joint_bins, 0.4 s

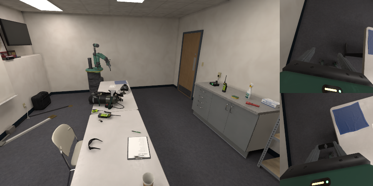R joints -8 -11 -7 136 -2 31 2, 423 -190 353, 40 0 -91, 1 -100 0, 53. L joints 98 32 117 136 -52 47 50, 421 191 352, 40 0 -92, 0 -100 0, 90. Torso joints 670. Base. Camera 634 -4025 1045, 16 92 -36, 99 -17 0

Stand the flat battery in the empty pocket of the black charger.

128 132 131 125 126 128 133 101 125 128 120 126 128 126 124 208 128 140 127 128
